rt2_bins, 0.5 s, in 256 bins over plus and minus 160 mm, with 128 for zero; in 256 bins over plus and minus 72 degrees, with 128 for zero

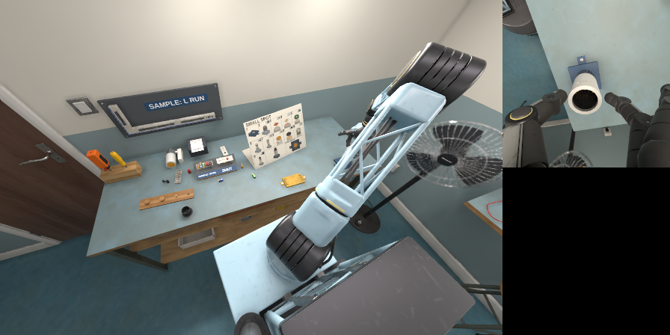R 379 -680 134, 0 -1 -100, 93 -38 0, 68, tips 0 -47 176, 30 124 157, 0 44 178, -30 125 156. Base. Camera 7 170 858, 55 -27 -79, -43 -90 0

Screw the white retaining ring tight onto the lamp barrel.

0 127 128 128 129 128 221 140 128 128 128 128 128 128 128 128 128 128 128 128 128 128 128
